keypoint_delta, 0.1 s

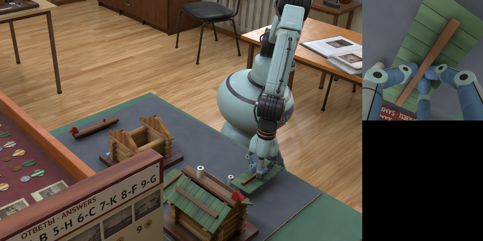R 278 901 1141, -3 100 2, 70 3 -72, 9, tips 0 -16 146, 8 7 144, -8 8 144. Base. Camera 965, 1 53 85, 100 -2 0

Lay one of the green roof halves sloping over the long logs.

R469455501494497506481499520t500510496i495494496m504495497
